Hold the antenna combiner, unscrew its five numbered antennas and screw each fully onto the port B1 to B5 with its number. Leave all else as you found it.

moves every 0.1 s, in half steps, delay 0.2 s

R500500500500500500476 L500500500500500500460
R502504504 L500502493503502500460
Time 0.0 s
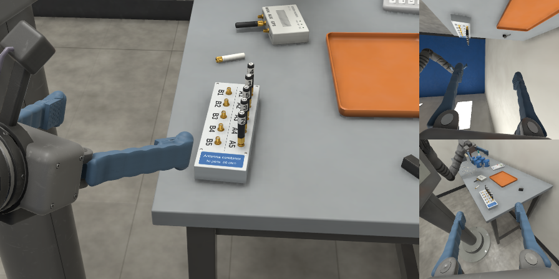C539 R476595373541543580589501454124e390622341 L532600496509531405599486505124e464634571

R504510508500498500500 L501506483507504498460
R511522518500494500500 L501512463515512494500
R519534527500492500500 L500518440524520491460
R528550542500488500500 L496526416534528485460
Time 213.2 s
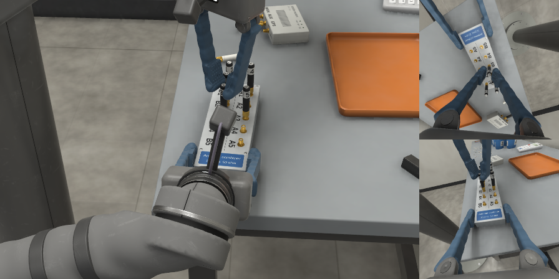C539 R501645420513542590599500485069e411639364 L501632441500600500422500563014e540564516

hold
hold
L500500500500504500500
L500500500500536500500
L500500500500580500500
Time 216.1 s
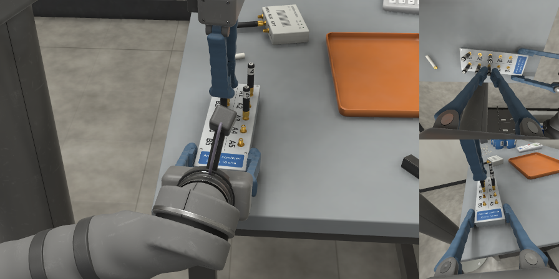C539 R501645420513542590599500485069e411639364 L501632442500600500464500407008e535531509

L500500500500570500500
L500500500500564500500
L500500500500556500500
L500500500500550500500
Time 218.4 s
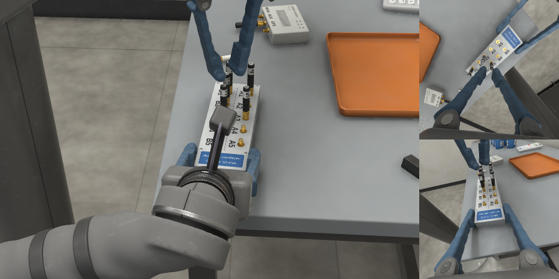C539 R501645420513542590599500485069e411639364 L505625446500600500410500456014e532524515

L538512552e497502560
L525526534
L514534518
L505536506
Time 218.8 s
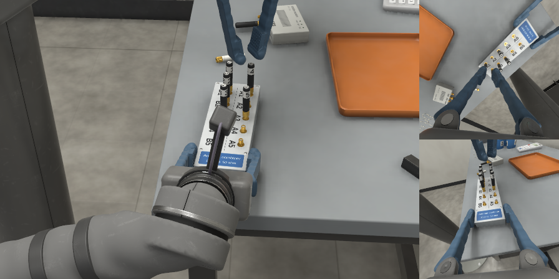C539 R501645420513542590599500485069e411639364 L511627454500600500410500456014e532525526

L502530501
L500518500
hold
hold
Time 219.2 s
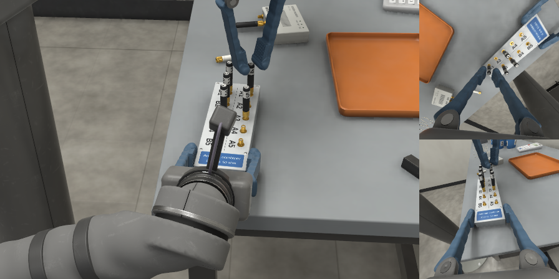C539 R501645420513542590599500485069e411639364 L511632455500600500410500456014e533528525

hold
L500500500500500500486
L500500497
hold
L500500497500498500500
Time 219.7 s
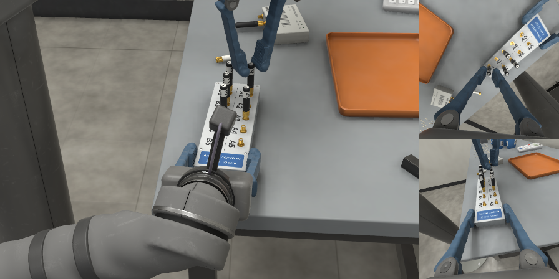C539 R501645420513542590599500485069e411639364 L511632455500600500410500456009e533528525

L500500497500490500500
L500500497500480500500
L500500497500468500500
L500500497500458500500
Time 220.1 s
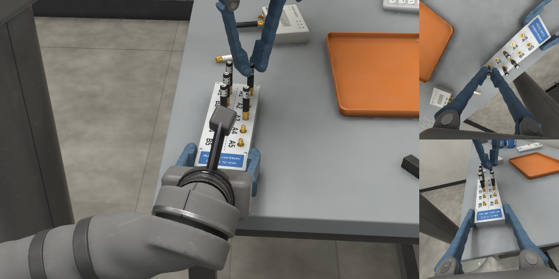C539 R501645420513542590599500485069e411639364 L511632455500600501413500450008e533528525

L498500499497448500500
L498500499497436500500
L500500500500420500500
L500500497500406500500
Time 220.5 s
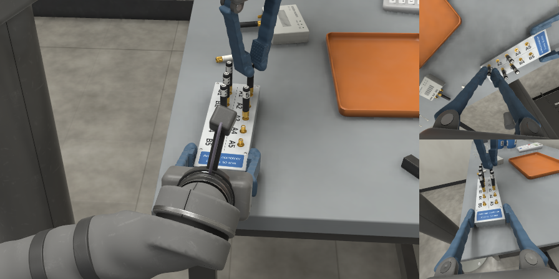C539 R501645420513542590599500485069e411639363 L511632455500600500429500429008e534530526

L501500498500386500500
L500500500500370500500e506518509
L500500500500358500500
L500500500500356500500
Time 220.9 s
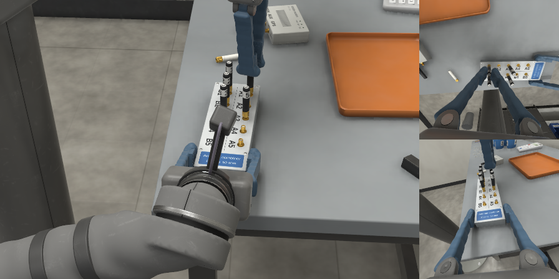C539 R501645420513542590599500485069e411639363 L511632455500600500487500401008e535533527

L500500500500354500500
L500500500500354500500
L498500499500354500500
L500500500500354500500
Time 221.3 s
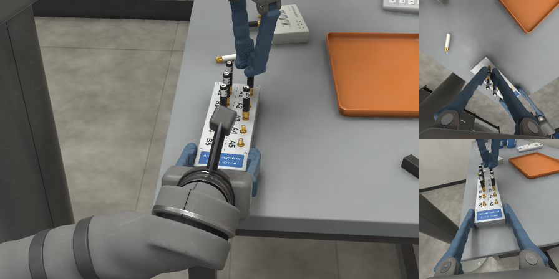C539 R501645420513542590599500485069e411639363 L511632455500600500567500426008e536538529

L500500500500354500500
L500500500500354500500e504526508
L500500500500354500500
L498500499500354500500
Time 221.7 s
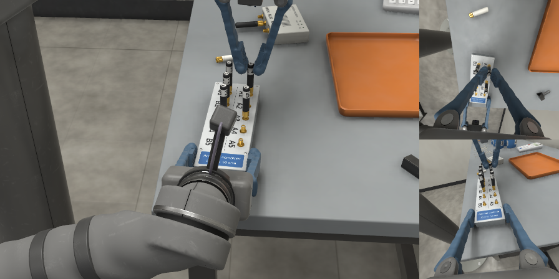C539 R501645420513542590599500485069e411639363 L511632455500600500600500505008e537543531

L498500499500354500500
L498500499500354500500
L500500500500354500500
L500500500500354500500
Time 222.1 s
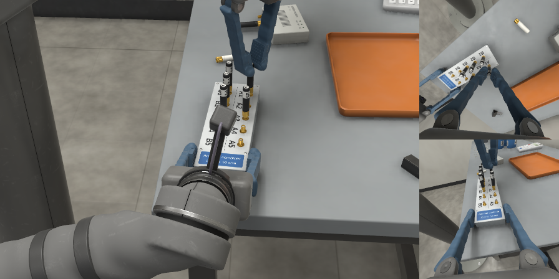C539 R501645420513542590599500485069e411639363 L511632455500600500560500580008e538549532

L500500500500354500500e502532504
L498500499500354500500
L500500497500356500500
L498500499500364500500
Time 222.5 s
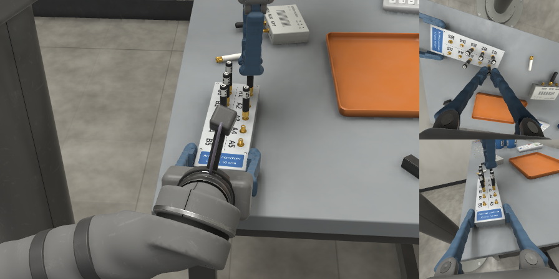C539 R501645420513542590599500485069e411639363 L511632455500600500466500594008e538555533

L500500500500404500500
L500500500500450500500
hold
hold
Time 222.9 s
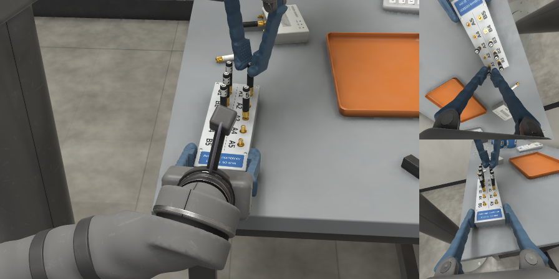C539 R501645420513542590599500485069e411639363 L511632455500600500423500564008e538560534

hold
L498500499500500500510
L498500499500500500505
hold
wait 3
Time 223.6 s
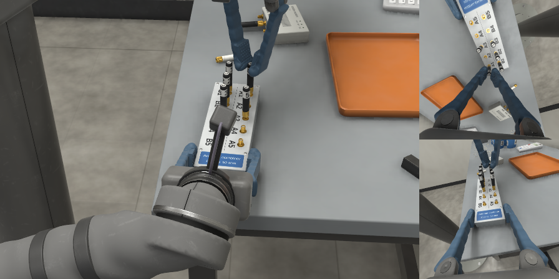C539 R501645420513542590599500485069e411639363 L511632455500600500422500563013e538560534

L500500500500508500500
L500500500500548500500
L500500500500594500500
L500500500500626500500
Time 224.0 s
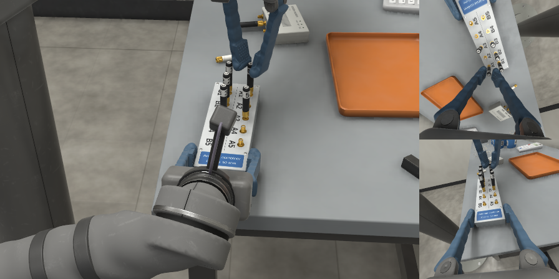C539 R501645420513542590599500485069e411639363 L511632455500600500424500565014e538559533

L500500500500638500500
L502500501500642500500e498458496
L502500501500642500500e496456495
L500500500500642500500
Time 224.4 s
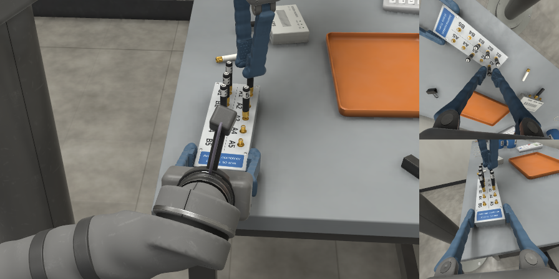C539 R501645420513542590599500485069e411639363 L511632455500600500487500599014e538554533

L500498500500642500500
L500498500500644500500
L500500500502644501500
L500500500500642500500
